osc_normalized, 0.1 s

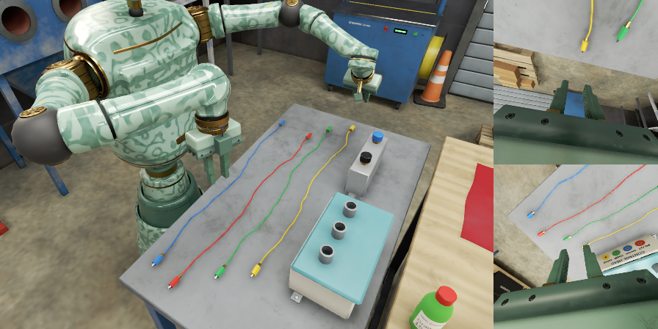R 460 -199 240, 9 -10 -99, 34 94 -7, 27. L 593 464 150, 0 50 -87, -100 0 0, 27. Base. Camera 813 -607 747, -42 62 -67, 84 54 -2

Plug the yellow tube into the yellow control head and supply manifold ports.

[0.051, -0.012, -0.071, -0.026, -0.030, -0.101, 0.52, -0.002, 0.002, -0.034, 0.000, 0.000, 0.000, 0.51, 0.000, 0.000, 0.000]
